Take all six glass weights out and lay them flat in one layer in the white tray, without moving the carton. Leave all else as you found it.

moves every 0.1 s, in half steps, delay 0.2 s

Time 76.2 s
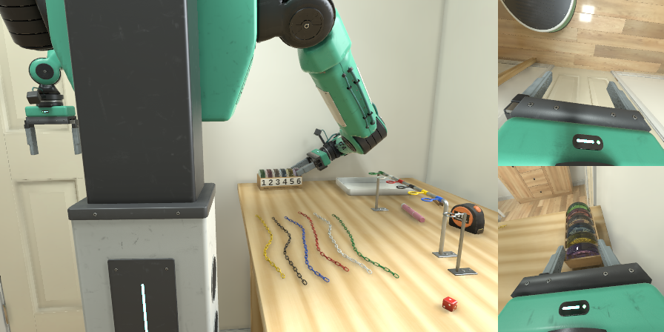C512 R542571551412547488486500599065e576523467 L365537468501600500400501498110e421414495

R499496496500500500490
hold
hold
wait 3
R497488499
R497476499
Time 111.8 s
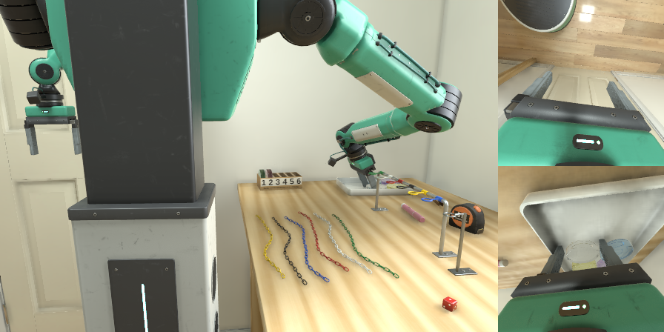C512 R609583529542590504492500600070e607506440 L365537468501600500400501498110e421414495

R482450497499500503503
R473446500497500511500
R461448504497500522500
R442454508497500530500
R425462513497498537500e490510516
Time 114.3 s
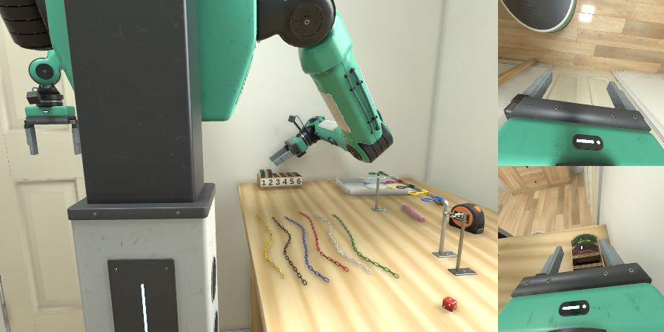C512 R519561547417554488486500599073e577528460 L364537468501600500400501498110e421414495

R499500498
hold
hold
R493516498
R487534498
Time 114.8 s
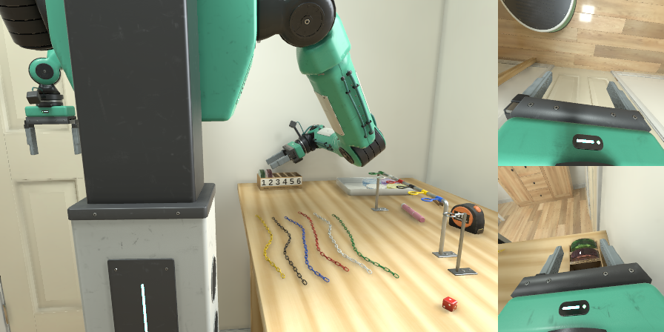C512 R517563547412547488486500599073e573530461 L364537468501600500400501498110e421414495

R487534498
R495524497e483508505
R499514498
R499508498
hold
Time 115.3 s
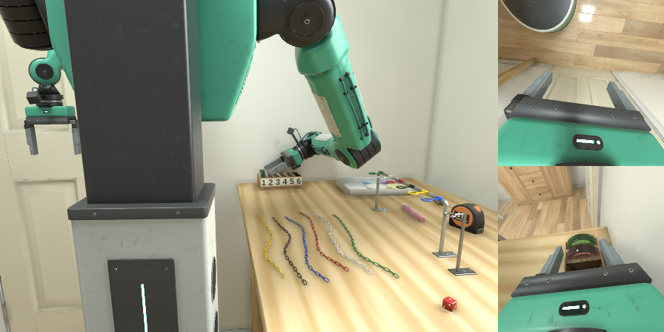C512 R515570547412547488486500599073e570532461 L364537468501600500400501498110e421414495

hold
R497498499499500498460
R497498499499500498460
R499498496502500499460
R499498496502500499490
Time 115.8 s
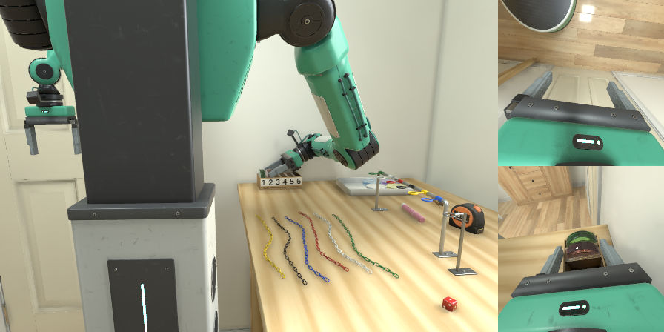C512 R515571547413547488486500599066e570532462 L364537468501600500400501498110e421414495

R499498498500500500490
R499498498500500500490
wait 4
R499488498
R499476498
R497462499
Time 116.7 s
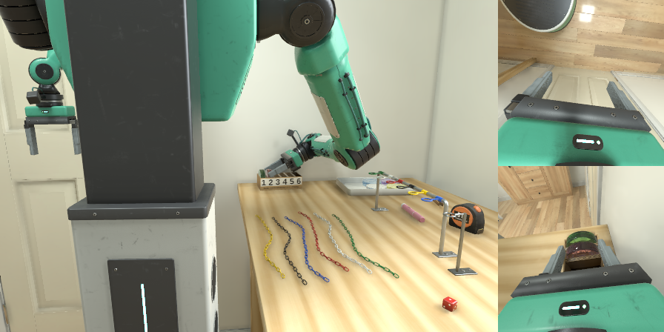C512 R515571547413547488486500599066e570532461 L364537468501600500400501498110e421414495

R499452498
R499444498
R501440497500498500500
R515450495503498489500
R534466495505498477500
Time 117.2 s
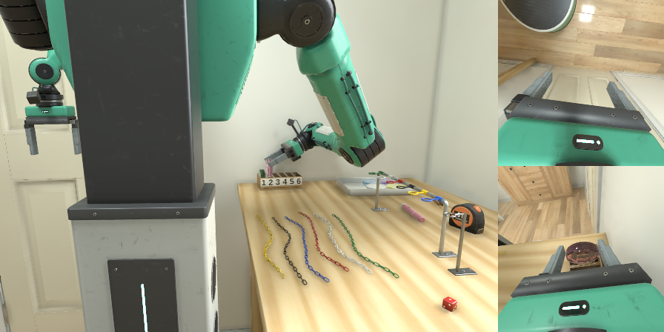C512 R515559547413548488486500599066e573531461 L364537468501600500400501498110e421414495

R553478496507498470500
R568486495508496466500e535468504
R572494496507496464500
R572500496507496464500
R572502496509496463500
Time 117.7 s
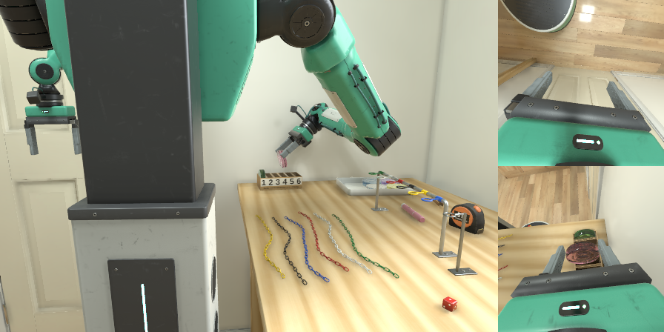C512 R529553546428568489483498599065e582523461 L365537468501600500400501498110e421414495

R572504494509496463500
R570506495509496463500
R570508497509496463500
R572510496509496463500
R572512494507496464500
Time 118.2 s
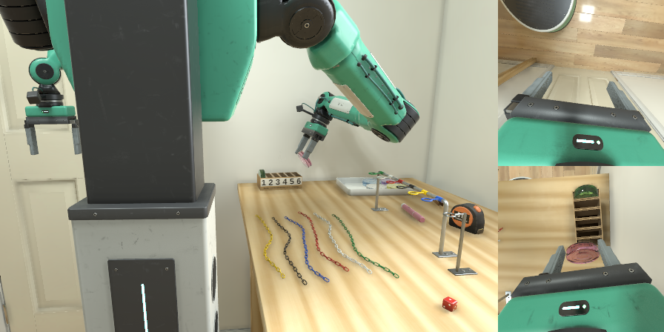C512 R549555546456590494478496598065e592514459 L365537468501600500400501498110e421414495

R572514494507496464500e516486491
R570516497509498463500
R570518497509498463500
R570520497509496463500
R570522497509496463500
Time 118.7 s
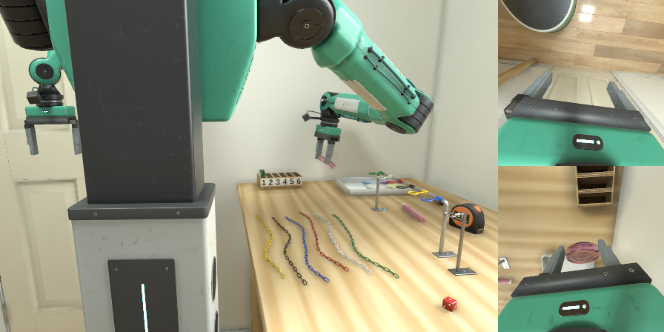C512 R569560545489599501474497596065e599509455 L365537468501600500400501498110e421414495

R566526496509496463500
R561532495509496463500
R553536496509496463500
R537534497508498466500
R520528498507498470500
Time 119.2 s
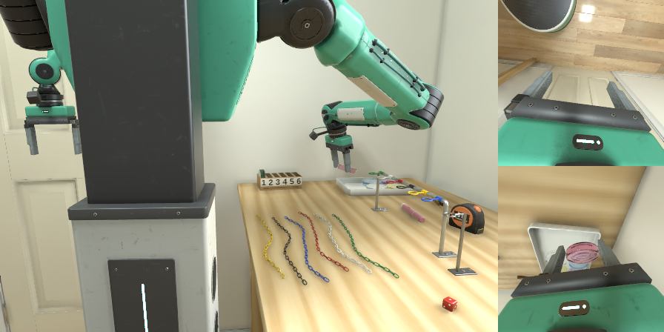C512 R588568545523597509469498595065e603506451 L365537468501600500400501498110e421414495

R506516498505498482500
R499504498
hold
hold
R497498497
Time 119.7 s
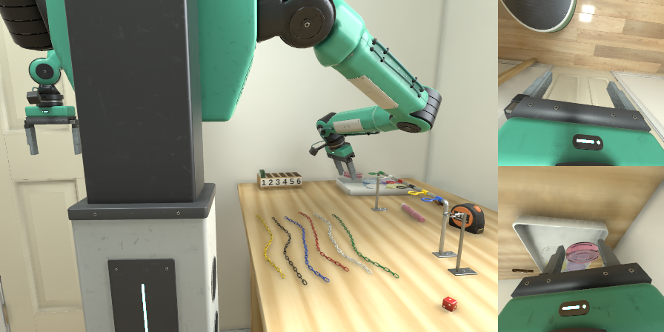C512 R593574545540591514467500594065e602507451 L364537468501600500400501498110e421414495

R497498497501500497500
R497496499
hold
hold
hold
R499512498
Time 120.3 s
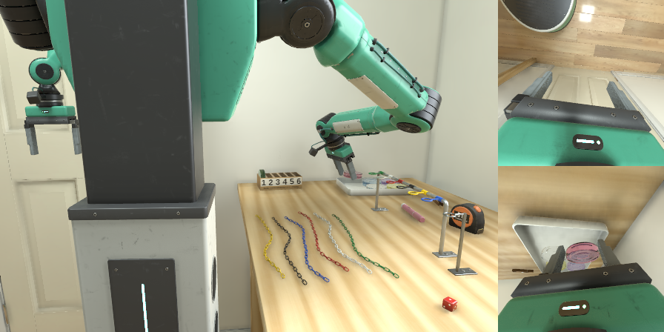C512 R592574545540590514467500594065e602508451 L364537468501600500400501498110e421414495

R501528497
R504532499500498500500
R506522500
R505512503
R501506504
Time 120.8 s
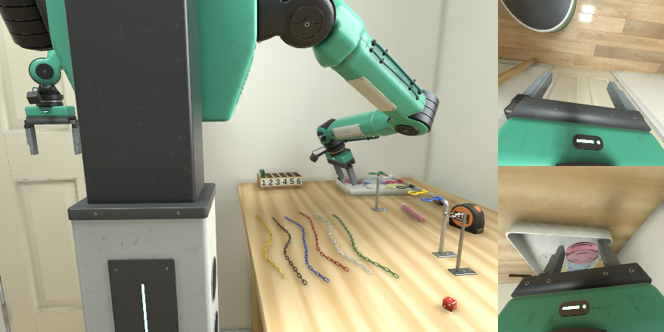C512 R593581545540591514467500594065e601509451 L365537468501600500400501498110e421414495

R499502503
R498500501500500500510
R499498498500500500505e492510502
hold
hold
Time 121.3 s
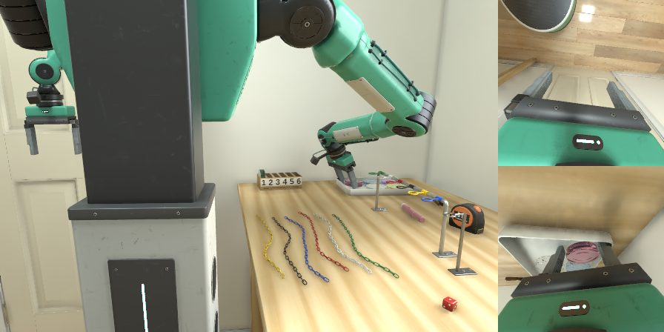C512 R594583546540591514467500594075e600510452 L364537468501600500400501498110e421414495

hold
hold
R497488497
R495478497
R492462496
R488450495501500502503
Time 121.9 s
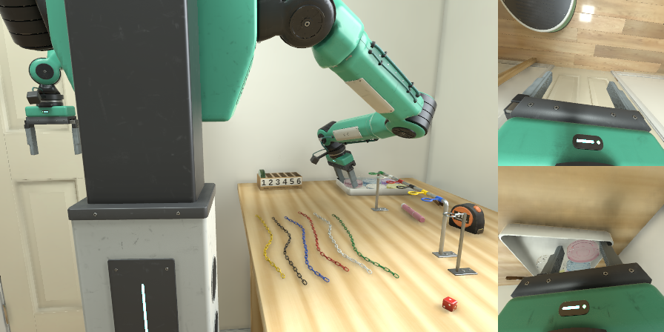C512 R594581545540591514466500594070e600511451 L365537468501600500400501498110e421414495

R480446496497502511500
R468450498495504523500
R448456500493504530500
R430462499492504534500
R422466500491504537500
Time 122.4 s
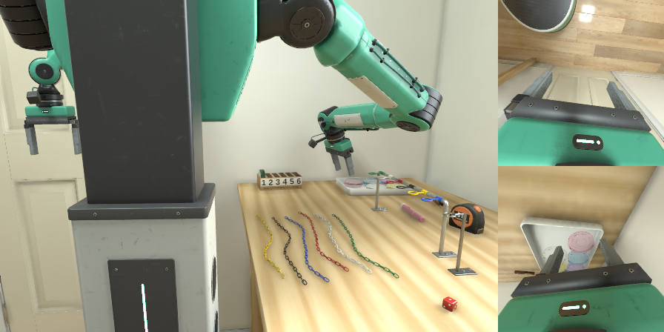C512 R588569545529595511468499595073e602507451 L364537468501600500400501498110e421414495

R422472500491504537500
R422478500491502537500
R422480498491502537500e474522517
R422482498491504537500
R420486498491504537500
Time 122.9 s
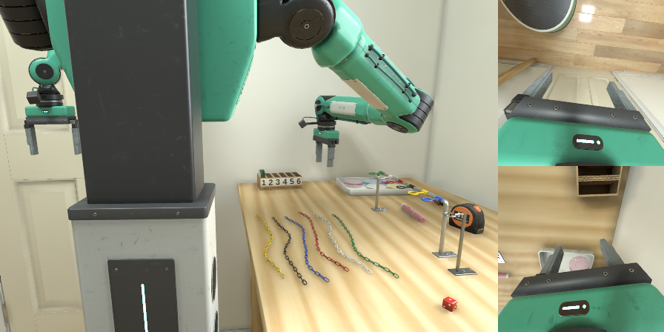C512 R567562546496600502472497596073e599508455 L364537468501600500400501498110e421414495

R420486500493504536500
R420488500493504536500
R420490498491504537500
R420492498491504537500
R422494500493504536500
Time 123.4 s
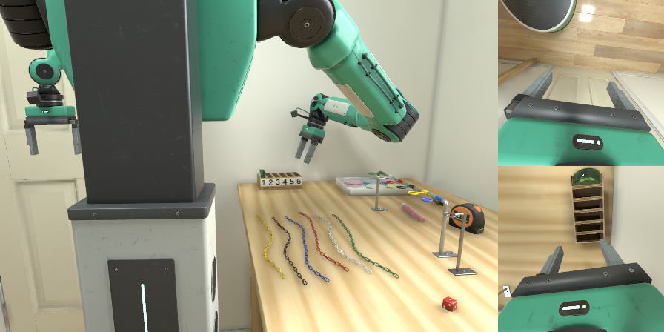C512 R546559546462592495477496597073e592514459 L364537468501600500400501498110e421414495

R420496500493504536500e457538510
R422500500491504537500
R422502500491504537500
R427504500493504536500
R432510498493504536500
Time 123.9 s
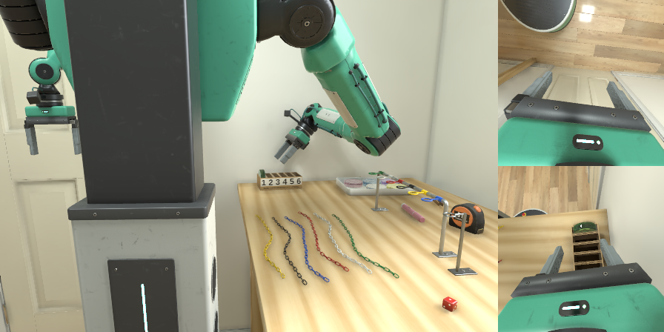C512 R524558546432573489482498598073e582523461 L364537468501600500400501498110e421414495

R449516497492504534500
R468518500495504529500
R485512499497502518500
R493504498
hold
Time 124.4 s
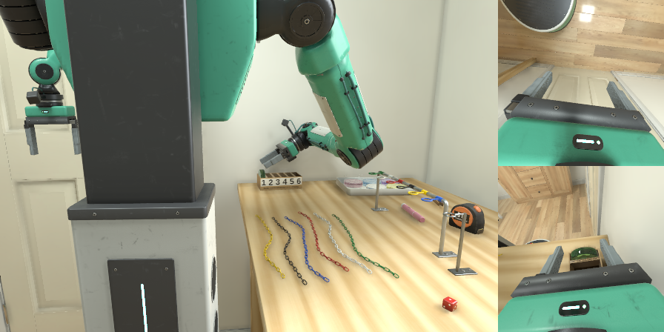C512 R510562546413548488486500599073e572532461 L364537468501600500400501498110e421414495

R499498498500500500500
hold
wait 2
R491516497
R486532496
R488534495
